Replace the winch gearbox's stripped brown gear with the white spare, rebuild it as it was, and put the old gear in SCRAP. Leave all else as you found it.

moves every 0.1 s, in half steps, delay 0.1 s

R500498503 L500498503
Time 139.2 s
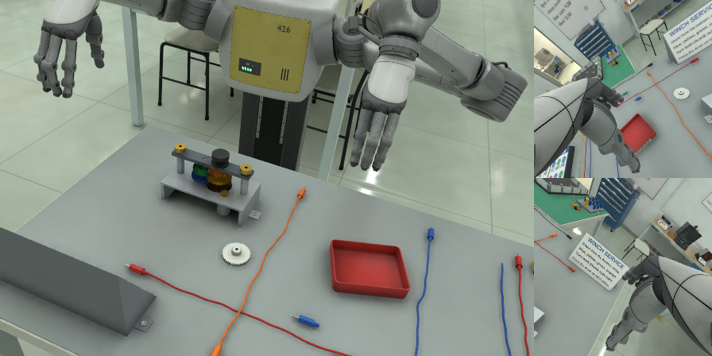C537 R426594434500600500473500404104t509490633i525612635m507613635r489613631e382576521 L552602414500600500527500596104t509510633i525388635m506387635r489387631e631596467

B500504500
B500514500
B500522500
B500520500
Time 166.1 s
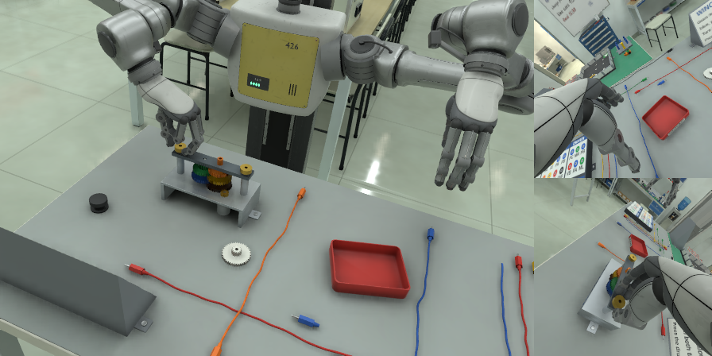C537 R467632443499600501587501451026t515529634i526572635m506571635r488546561e394570522 L585602405500600500527500596104t509510633i525388635m506387635r489387631e650598479

R500498503497586500500r501499506
R502496506497582500500r500499505
R499498506498588501500m500501501r500499504
R498500504498598501500r500499503
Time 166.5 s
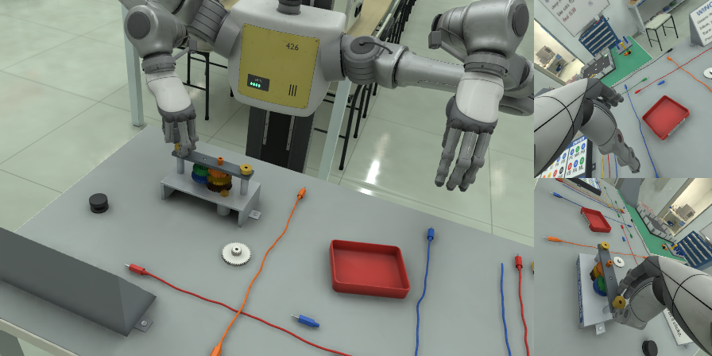C537 R467632444500600501543501410027t515529634i526572635m507572635r489544569e399556530 L585602405500600500527500596104t509510633i525388635m506387635r489387631e650598478

R498498501498606501500
R500498500498610501500
R501498502500612503500e594458441
R500498500498612504500
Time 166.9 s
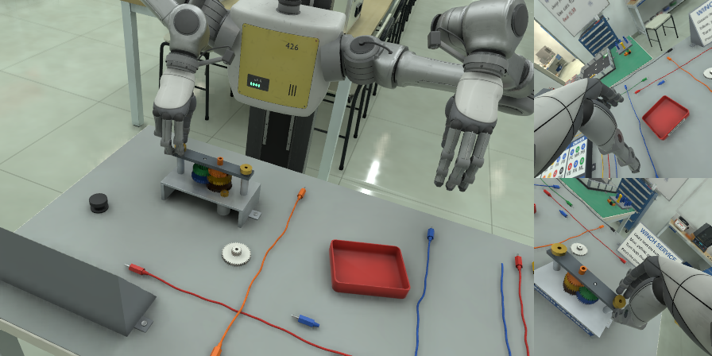C537 R467632444502600501469501405027t515529634i526572635m507573636r489543571e407550524 L585602405500600500527500596104t509510633i525388635m506387635r489387631e650598478

R500498500498610504500e616462441
R498498501501610504500
R500496503502610503500
R500498503502610503500e603502446
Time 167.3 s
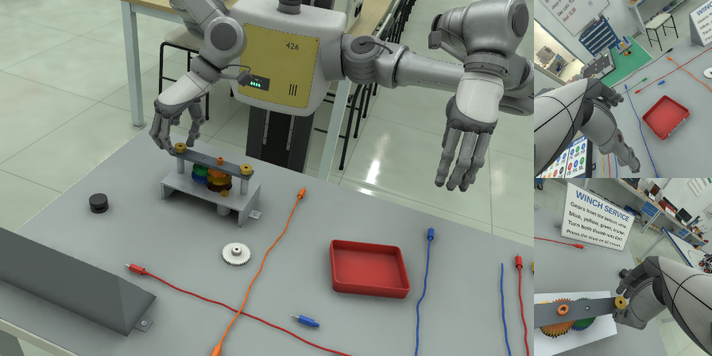C537 R467632443501600500416501446027t515529634i526572635m507573636r489543571e429543514 L585602405500600500527500596104t509510633i525388635m506387635r489387631e650598478

R500498503502610503500
R500498503502612503500
R498500504501612502500e583520457
R498502504501610502500e595516465
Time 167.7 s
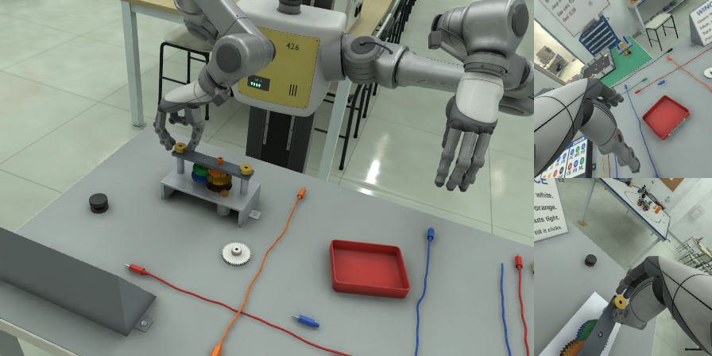C537 R467632443501600500405501532027t515529634i526572635m507573636r489543571e446544504 L585602405500600500527500596104t509510633i525388635m506387635r489387631e650598478

R502498503501590502500e599510477
R502498503501548502500
hold
R498498504
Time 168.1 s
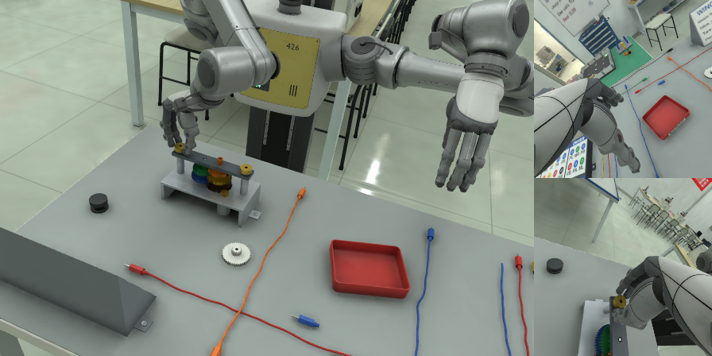C537 R467632443500600500433500575027t515529634i526572635m507573636r489543571e463545501 L586602405500600500527500596104t509510633i525388635m506387635r489387631e650598478

hold
Rt500502501i500497500m500496500
Rt501503501i500495500m500494500
Rt501504500i500495500
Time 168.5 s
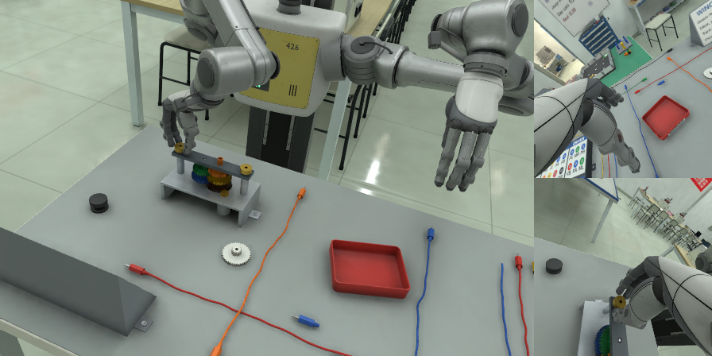C537 R467632443500600500433500574025t515530634i526571635m507571636r489543571e463545501 L585602405500600500527500596104t509510633i525388635m506387635r489387631e650598478

Rt501505500i500495500m500494500
Rt501505500i500499500m500499500
Rt500505498i500497499m500497498
Rt501512496i499495498m500494497r500501497
Rt501517494i498491497m499491496r500500497
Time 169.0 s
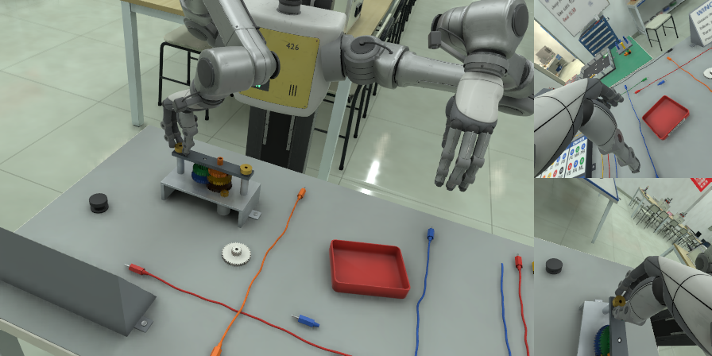C537 R467632443500600500433500574019t516532635i526567636m507568636r489543571e463545501 L585602405500600500527500596104t509510633i525388635m506387635r489387631e650598478

R497498502500480500500t501516495r500500497e505496503
R497498502500436500500t501516495r500500497
R497496502499400498500t501516496m500492497r500500497
R498498504499386498500t501516495r500500497e468458546
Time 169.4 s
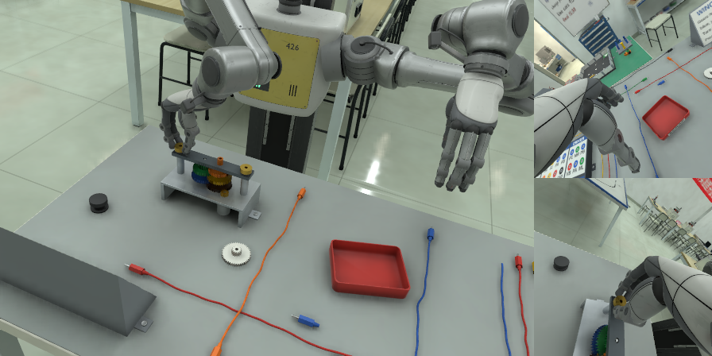C537 R467632443500600500420499560016t516534634i525566635m506566635r489544567e463543503 L585602405500600500527500596104t509510633i525388635m506387635r489387631e650598478

R498498504500386500500t501516495r500501497
R500498503500386500500t501517495r500501497
R497498502499384498500t501517495r500501497
R497498502499384498500t501516495e399488552
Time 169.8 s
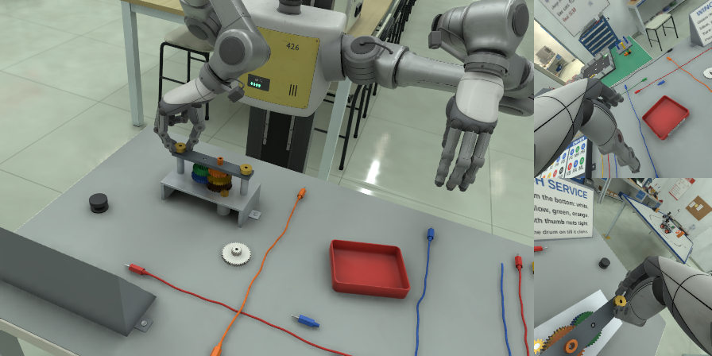C537 R467632443499600501402500482016t516534634i525566635m506566635r489544563e453535513 L585602405500600500527500596104t509510633i525388635m506387635r489387631e649598478

R497498502499386498500t501517495r500501498
R500498503500386497500t500517495e359534541
R497498502499386496500t500516495r500502499
R497498502499386496500t500515495
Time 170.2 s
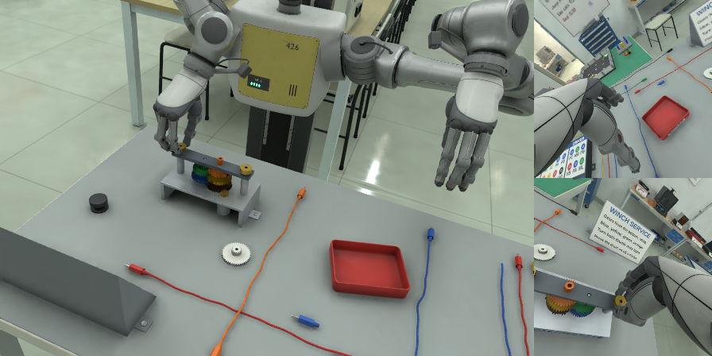C537 R467632444499600501447501415016t516534634i525566635m506567635r489546561e429536523 L585602405500600500527500596104t509510633i525388635m506387635r489387631e650598478

R497498502498392497500t500516495
R498498501499406498500t500515495
R497498502500418497500t500515495
R498498501500424497500t500515495e470528501
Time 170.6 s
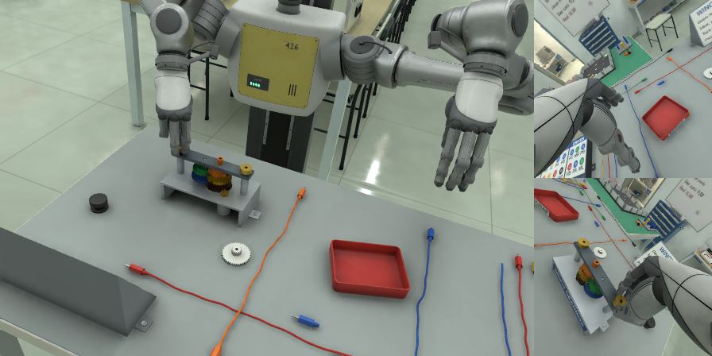C537 R467632444499600500514500401016t516534634i525566635m506566635r489547560e408545530 L585602405500600500527500596104t509510633i525388635m506387635r489387631e650598479

R498498501499426498500t499515495e448566485
R498498501500426500500t499516495e432602469
R498500501500420500500t499517495e437622456
R498498501502406499500t499517495
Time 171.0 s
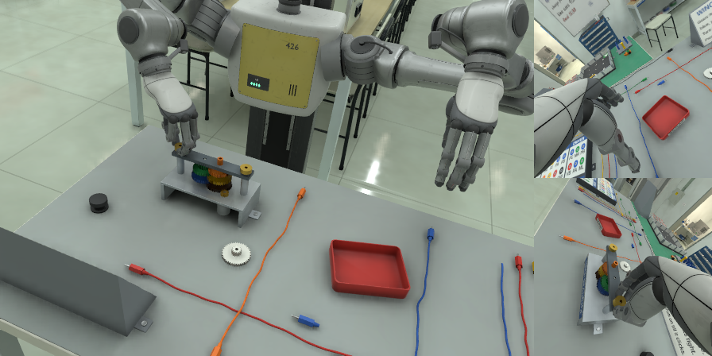C537 R467632443499600500568500427016t516534634i525566635m506566635r489547560e398557529 L585602405500600500527500596104t509510633i525388635m506387635r489387631e650598479

R498498501502394499500t499517495
R498498501502386499500t499516495
R500498503502384499500t499516495e543566407
R500498503501384502500t499516495
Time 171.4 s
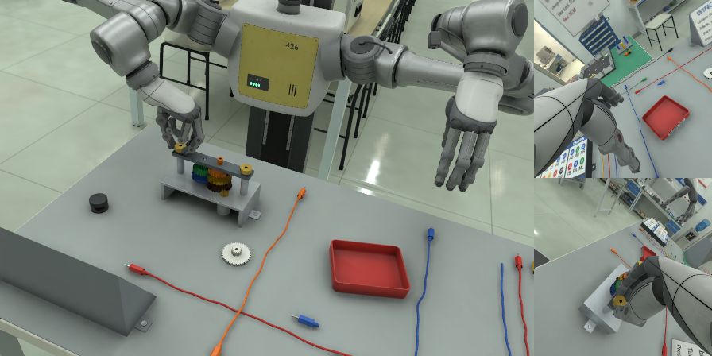C537 R467632443500600499600500490016t516534634i525566635m506566635r489547560e394577516 L585602405500600500527500596104t509510633i525388635m506387635r489387631e650598479

R501498502501396502500t499516495
R500498503503438500500t499516495e549520446
Rt498516495
R500498503501496504500t498516495
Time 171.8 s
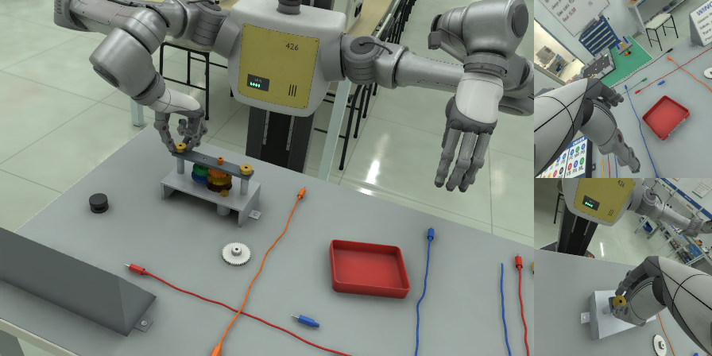C537 R467632443502600500584499555016t516534634i525566635m506566635r489547560e405585501 L585602404500600500527500596104t509510633i525388635m506387635r489387631e650598479

Rt498516495
Rt498516495
Rt499511497i499495498m500495498
R500496503500502500500t500502500i500499500m500499500
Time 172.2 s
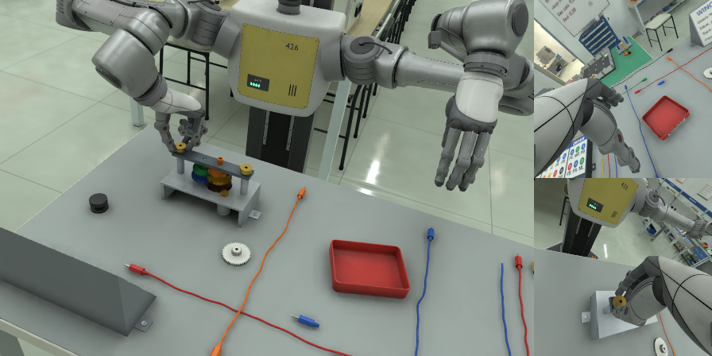C537 R467632443500600500583500556016t516534634i525566635m506566635r489547560e406585501 L585602405500600500527500596104t509510633i525388635m506387635r489387631e650598479

R498496504500510500500t500499500i500501500m500501500
R498496504500530500500
R497496502500554500500t500500499i500501500m500501500
R497498502500580500500t500500499i500501500m500501500e454474557
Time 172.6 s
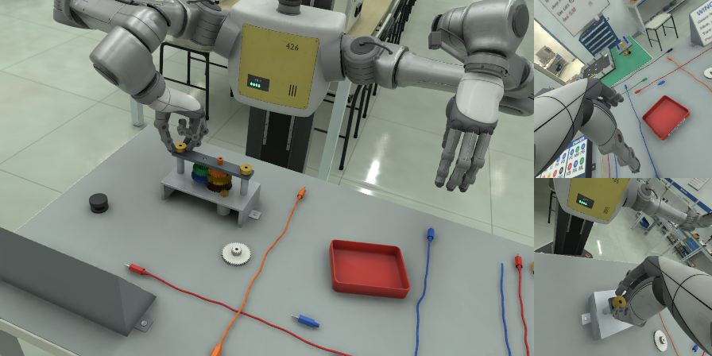C537 R467632443500600501590500543020t515532634i526568635m506567636r489547560e404584503 L585602405500600500527500596104t509510633i525388635m506387635r489387631e650598479

R497498502497600500500t500497500i500504500m500504500
R498498504497610500500t499496500i499504500e457442585
R499498506497608500500t500497500i500503500m500503500
R500498503499602498500t500499500m500502500r500498505
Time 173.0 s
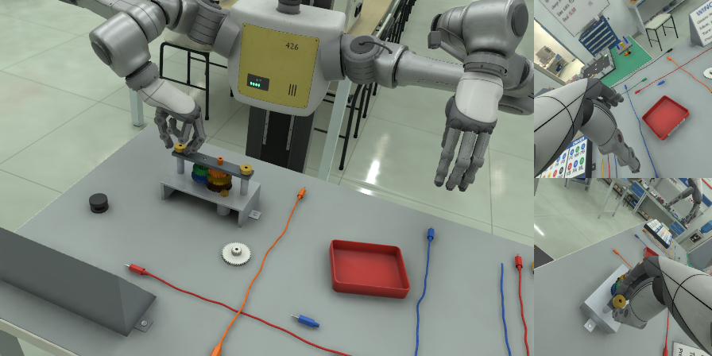C537 R467632443499600501599501484025t515530634i525571635m506570636r489547560e395576517 L585602405500600500527500596104t509510633i525388635m506387635r489387631e650598479

R500498503497596500500e514422553
R500498503497588500500r500499506e534412539
R502496506497584500500m501501500r500499506
R502498506497584500500r500499505e525464506
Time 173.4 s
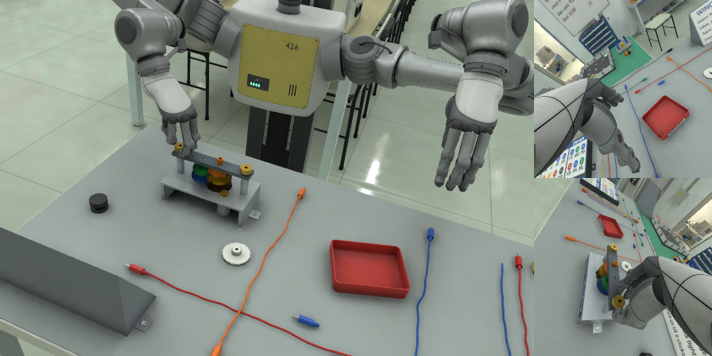C537 R467632443499600501560501420028t515528634i526572635m506572636r489545566e397559528 L585602405500600500527500596104t509510633i525388635m506387635r489387631e650598478

R501500504497594500500r500499504
R498500501498604501500r500499502
R500498500498608501500
R501498502498610501500e587458446
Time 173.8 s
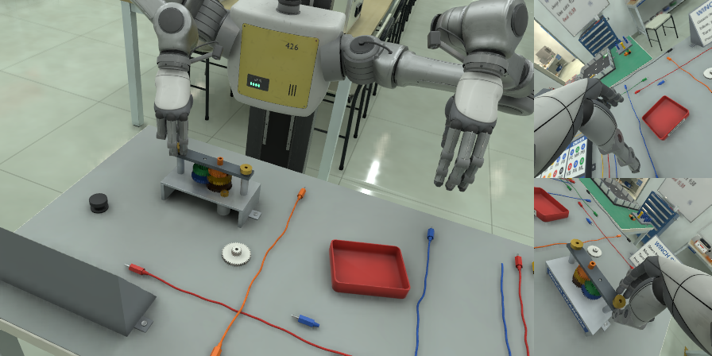C537 R467632444501600501495501400028t515529634i526572635m507573636r489544571e403553527 L585602405500600500527500596104t509510633i525388635m506387635r489387631e650598478

R501498502500610503500
R501496502500610503500
R500498503500612503500e616472441
R498498501501612504500
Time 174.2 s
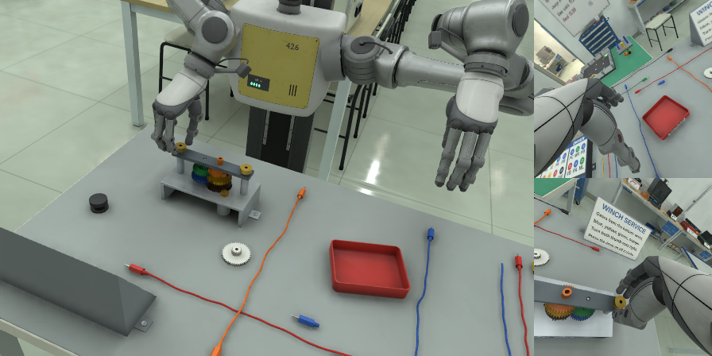C537 R467632443501600500432501426028t515529634i526572635m507573636r489543571e421545517 L585602405500600500527500596104t509510633i525388635m506387635r489387631e650598478

R500498503502610503500
R500498503501610502500e594508448
R500500503501610502500
R501500504503610500500e588518456
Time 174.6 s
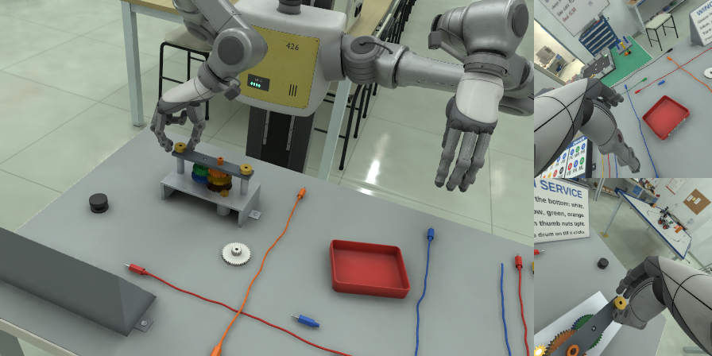C537 R467632443501600499400501497028t515529634i526572635m507573636r489543571e441543507 L585602405500600500527500596104t509510633i525388635m506387635r489387631e650598478

R501502504503610500500e587520462
R501500504503600500500e601512473
R502498503503562500500e579508483
hold
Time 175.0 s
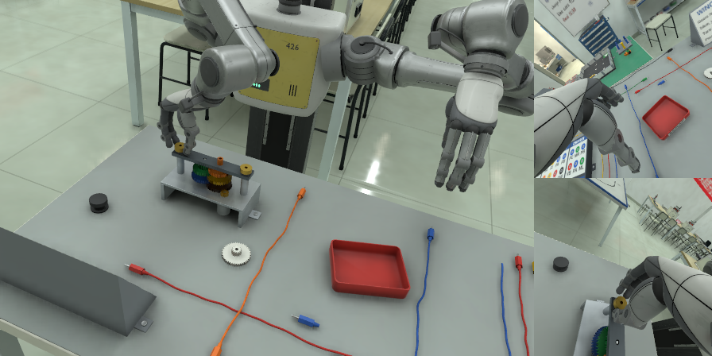C537 R467632443500600500430500572028t515529634i526572635m507573636r489543571e459545501 L585602405500600500527500596104t509510633i525388635m506387635r489387631e650598478

hold
R497500502499500498500
hold
R500498503500500500500
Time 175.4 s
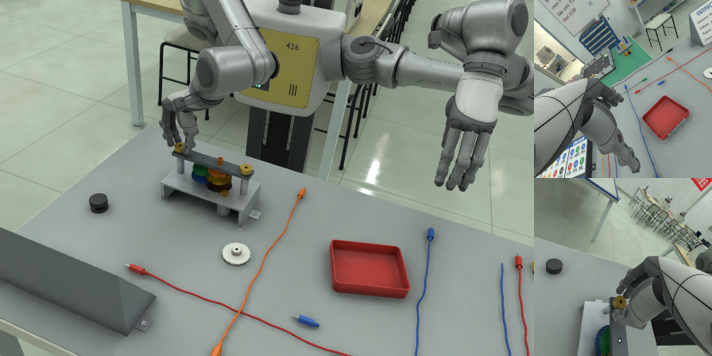C537 R467632443500600500433500574028t515529634i526572635m507573636r489543571e463545501 L585602405500600500527500596104t509510633i525388635m506387635r489387631e650598478

Rt500501500i500498500m500497500
R500498503t501504500i500495500m500494500
Ri500495500
Rt501504501i500495500m500494500
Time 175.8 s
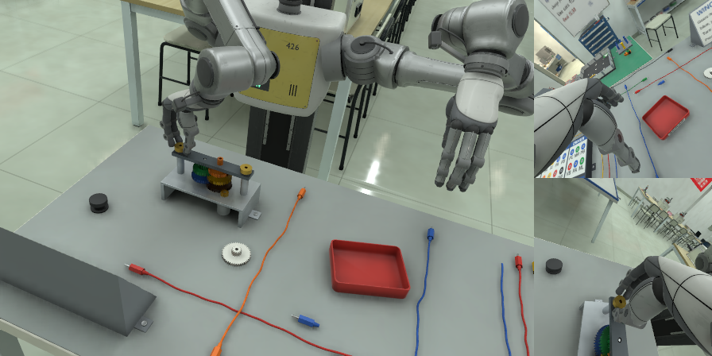C537 R467632443500600500433500574022t515531634i526569636m507569636r489543571e463545501 L585602405500600500527500596104t509510633i525388635m506387635r489387631e650598478

Rt500499501i500495500m500499500
Rt500498500i500494500
Rt501506498i499498499m499496498
Rt501512496i499495497m499493497r500500497
Rt502518495i498492496m499491496
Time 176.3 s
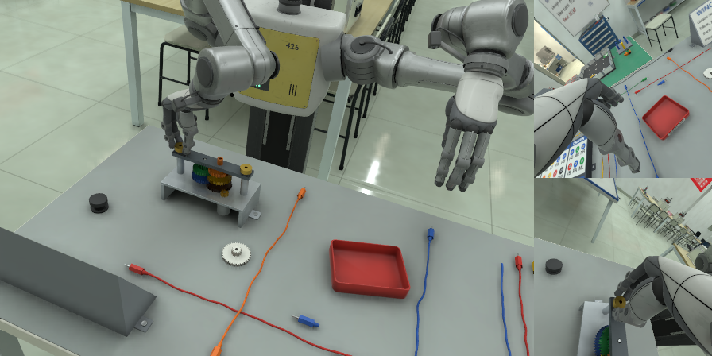C537 R467632443500600500433500574020t515530635i526565636m507568636r489543571e463545501 L585602405500600500527500596104t509510633i525388635m506387635r489387631e650598478

Rt501512497i499494498m500493498r500500497
R500498503500490500500t500511498r500500497
R500498503500450500500t500510497r500500497
R498498504500408500500t500511497m500493497r500500497
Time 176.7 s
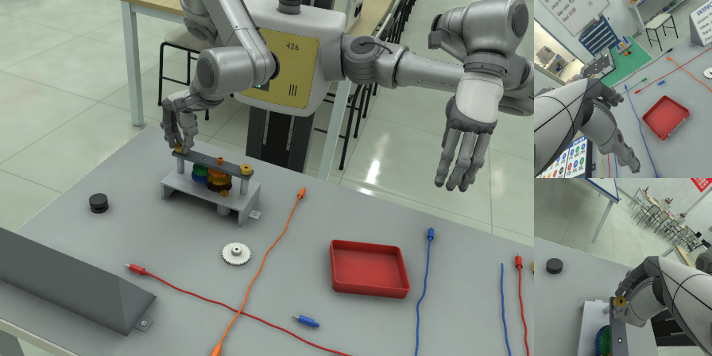C537 R467632443500600500431500573017t516533634i526566635m507566636r489543567e463545501 L585602405500600500527500596104t509510633i525388635m506387635r489387631e650598478

R498498504499388498500t500512497r500501497e472458545
R500498503499384498500t500514496i499493498m500492497r500501497
R500498503499384498500t501516496i499492498m500492497r500501497
R497498502499384498500t501516495m499491496
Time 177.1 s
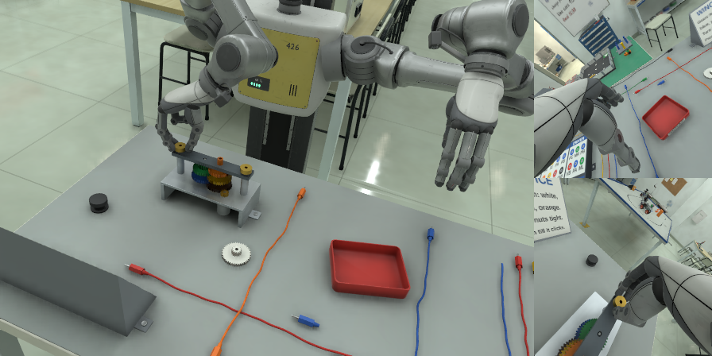C537 R467632443500600501400500509017t516533634i526565635m507566635r489544563e457537510 L585602405500600500527500596104t509510633i525388635m506387635r489387631e650598478

R498498504499384498500t500516495r500501498e407484551
R498498504499384498500t500517495
R498500504499384498500t500517495r500502499
R498500504499384498500t500516495e347556539
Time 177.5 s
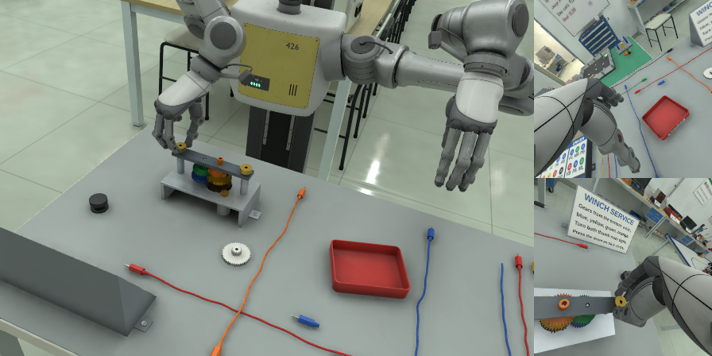C537 R467632443499600501426500432016t516533634i526565635m506566635r489545561e438533520 L585602405500600500527500596104t509510633i525388635m506387635r489387631e650598478

R498498504499384498500t500516495
R497498502499388496500t500516495
R497498502499402496500t500516495e432534531
R497500502500416497500t500516495
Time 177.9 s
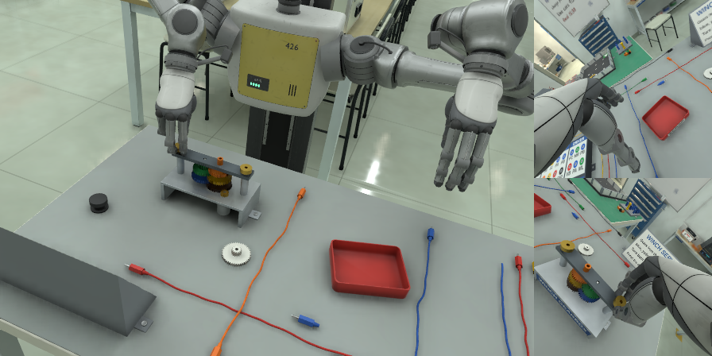C537 R467632444499600501500501400016t516533634i526565636m506566635r489547560e411543528 L585602405500600500527500596104t509510633i525388635m506387635r489387631e650598478

R497500502499422498500t499516495e471524505
R497498500499424498500t499515495e449560490
R496500501500426497500t499516495e432594475
R496500501502424499500t499516495e433616461
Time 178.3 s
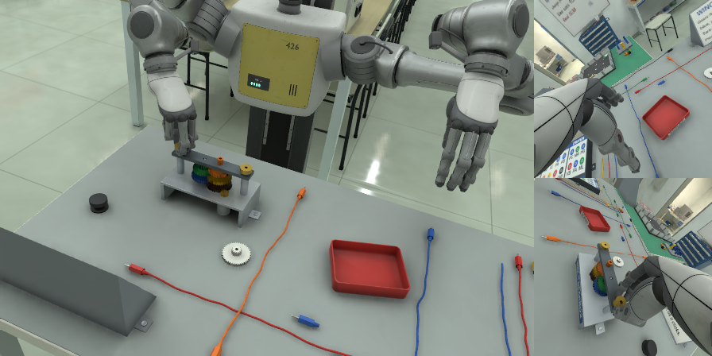C537 R467632444499600500549500413016t516533634i526565635m506566635r489547560e403550531 L586602405500600500527500596104t509510633i525388635m506387635r489387631e650598479

R496500501502412499500t499516495
R497498502502398499500t499517495
R498498501502388499500t499516495i498492497
R498498501502384499500t499516495
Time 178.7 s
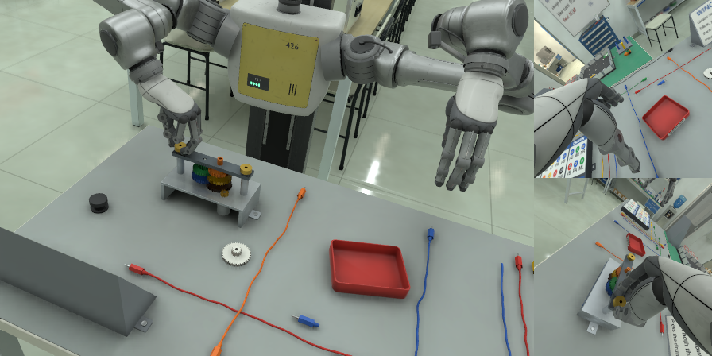C537 R467632443499600500590500456016t516533634i526565636m506566635r489547560e393571521 L585602405500600500527500596104t509510633i525388635m506387635r489387631e650598479

R498498501503384500500t499516495e558558403
R498498501503388500500t498516495
R500498500503424500500t498516495
Rt498516495
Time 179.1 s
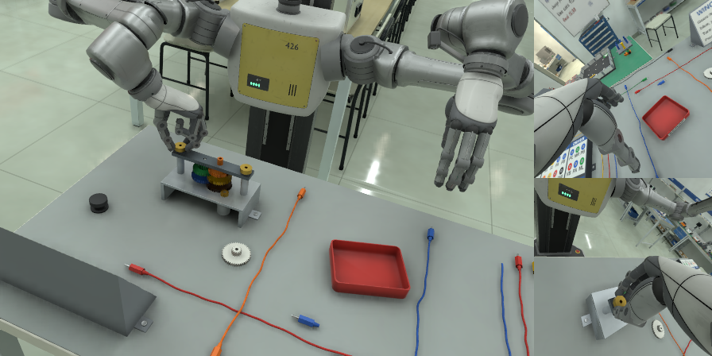C537 R467632443500600499594500535016t516533634i526566635m506566635r489547560e402584504 L585602405500600500527500596104t509510633i525388635m506387635r489387631e650598479

R500498503501494502500t498516495
Rt498516495
Rt498513496i499494498m500493497
R498498501500502503500t499505499i500498499m500497499
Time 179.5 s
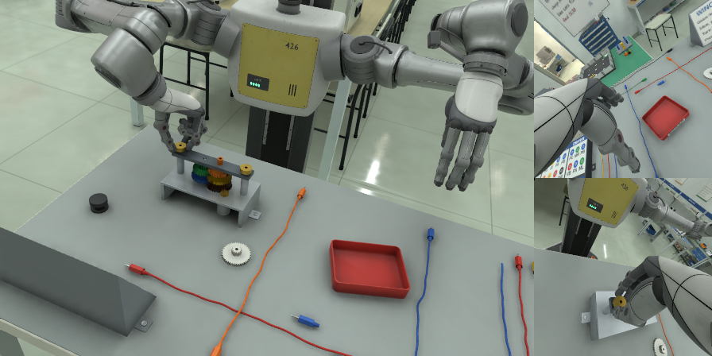C537 R467632443501600500583499556016t516533634i526565635m506566635r489547560e405586501 L585602405500600500527500596104t509510633i525388635m506387635r489387631e650598479

R498496501500506503500t500499500i500501500m500501500e503494500
R500496503500524500500e490488513
R500496503500546500500i500501500m500501500
R497498502500574500500t500500499i500501500
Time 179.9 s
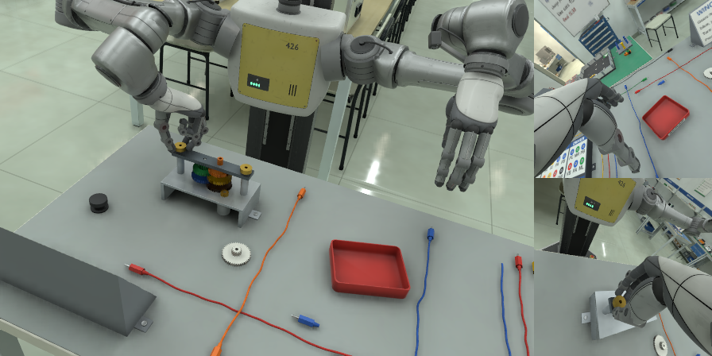C537 R467632443500600500587500550020t515531634i526567635m506567635r489547560e404584502 L585602405500600500527500596104t509510633i525388635m506387635r489387631e650598479

R495498504500596500500t500498500i500503500m500503500e449466571
R497498505499608498500t499496500i499504500m500504500
R498496504497608500500t500498500m500503500e469436580
R500498503497602500500i500503500m500503500r500499503
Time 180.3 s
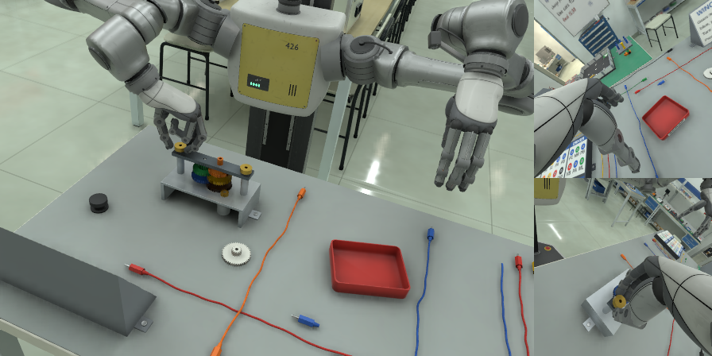C537 R467632443499600501600501499023t515530634i526569636m506569635r489547560e395577515 L585602405500600500527500596104t509510633i525388635m506387635r489387631e650598479

R500498503497598500500r500499506
R501500504497592500500r500499506e528414544
R501498504497586500500t500500501r500499506
R502498506499586498500m501500500r500498505
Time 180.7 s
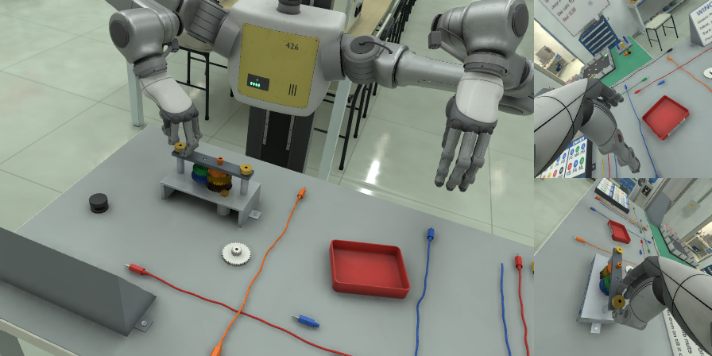C537 R467632443499600501574501433028t515529634i526573635m506573636r489546565e396561528 L585602405500600500527500596104t509510633i525388635m506387635r489387631e650598479

R501498504499594498500
R500498503498604501500r500499502
R500498500497610502500
R500498500497610502500e582462445
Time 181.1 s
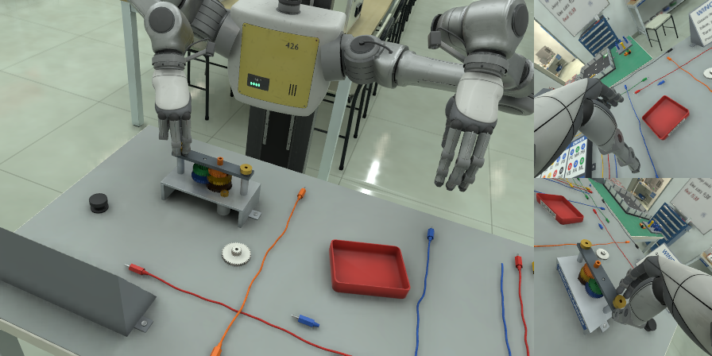C537 R467632444501600502509502400028t515529635i526573636m507573635r489544571e402553528 L585602405500600500527500596104t509510633i525388635m506387635r489387631e650598478

R500498500500610503500
R498498501500612503500
R500498503501612504500e616470441
R500498503501610504500
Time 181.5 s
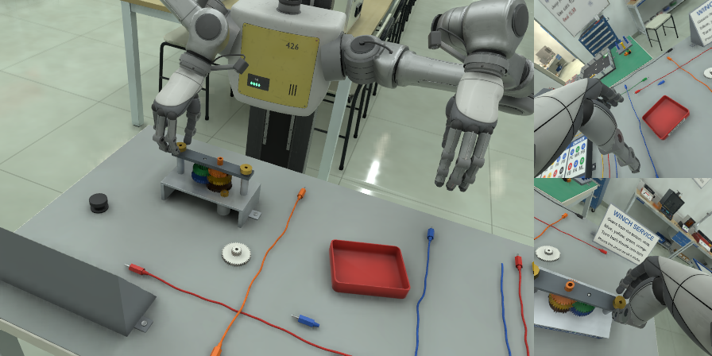C537 R467632443502600500435501424028t515529635i526573636m507573635r489543571e420545517 L585602405500600500527500596104t509510633i525388635m506387635r489387631e650598478

R500496503502610503500
R500498503501610502500e597506449
R500500503501610502500
R501500504502610503500e586520454
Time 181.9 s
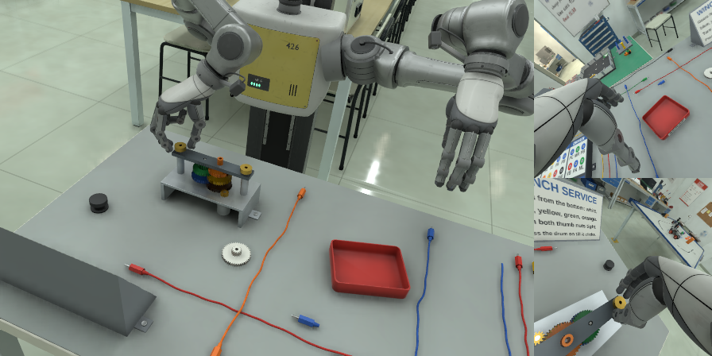C537 R467632443501600500400501493028t515529635i526573636m507573635r489543571e440543508 L585602405500600500527500596104t509510633i525388635m506387635r489387631e650598478

R500502503504610502500e585520458
R501500504503606500500e604512471
R501498504501572502500e586506483
hold
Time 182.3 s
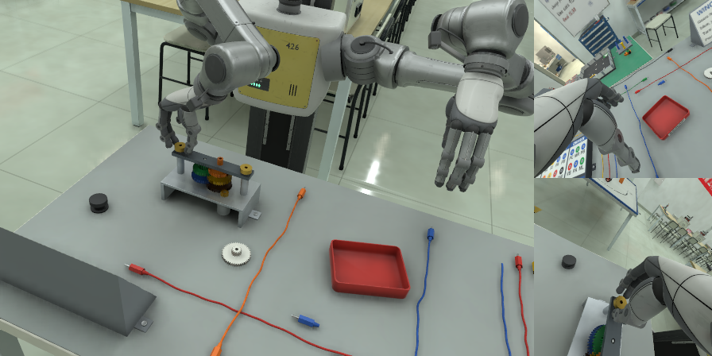C537 R467632443500600500424500565028t515529635i526573636m507573635r489543571e458545501 L585602405500600500527500596104t509510633i525388635m506387635r489387631e650598478

hold
hold
R498500501
hold
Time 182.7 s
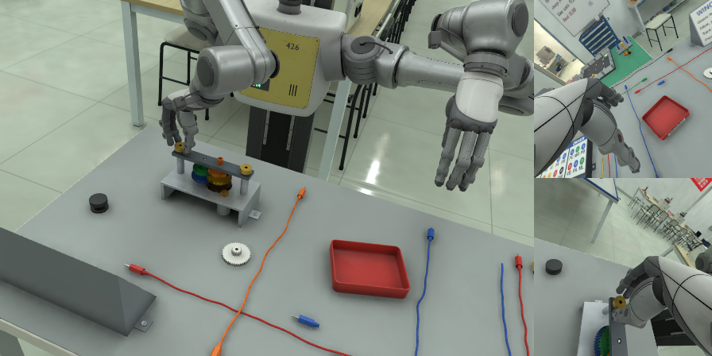C537 R467632444500600500433500574028t515529635i526573636m507573635r489543571e463545501 L585602405500600500527500596104t509510633i525388635m506387635r489387631e650598478

Rt501504500i500496500m500496500
R500498503t501506500i500495500m500495500
Ri500495500m500494500
Rt500501500i500494500m500494500
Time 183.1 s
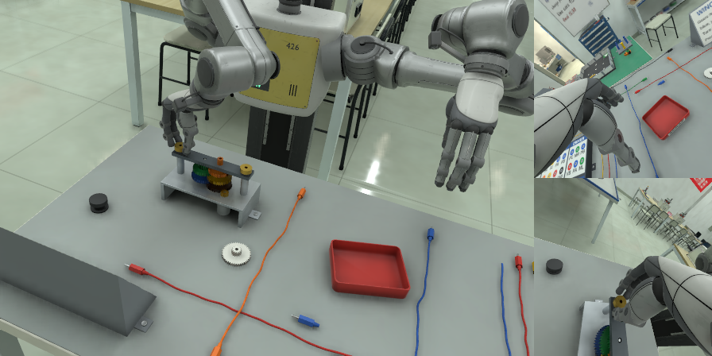C537 R467632443500600500433499574022t515532635i526570636m507570636r489543571e463545501 L585602405500600500527500596104t509510633i525388635m506387635r489387631e650598478

Ri500494500m500497500
Rt501505499i500498500m500498499
Rt501513496i499497498m499496497r500500498
Rt502519494i498494497m499493496r500500497
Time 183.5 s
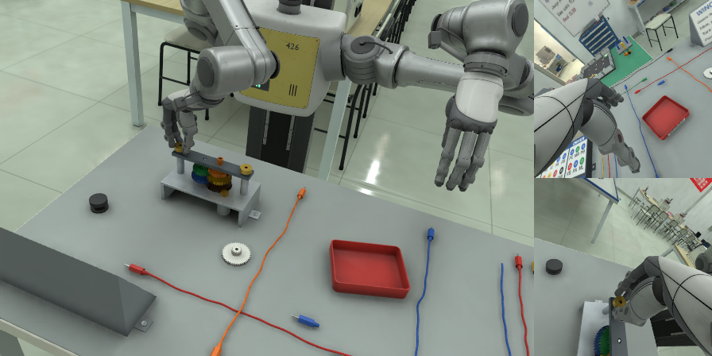C537 R467632443500600500433499574019t515531635i526566636m507567636r489543571e463545501 L585602405500600500527500596104t509510633i525388635m506387635r489387631e650598478

R498498501499480498500t502517495r500500497
R497498502499436498500t501516495r500500497e496476521
R498496504500400500500t501515495i499491497r500500497
R498496504500386500500t501516495m500492497r500500497
